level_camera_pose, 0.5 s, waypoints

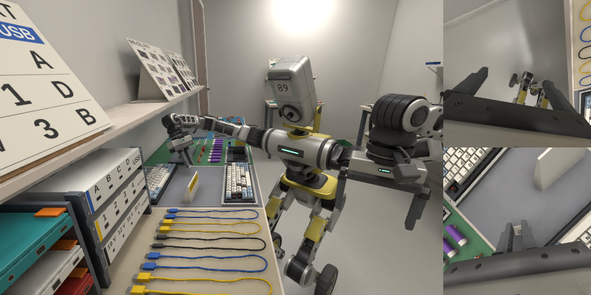R -159 383 838, 36 89 -27, -60 0 -80, 17. L 304 286 355, 0 100 1, -82 0 57, 110. Base. Camera 1239, -1 35 94, 100 4 0
R460596460536589473440500420017 L576572339500600501418500557110 B500500500

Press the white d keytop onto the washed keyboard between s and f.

R499590434541591489475500403014
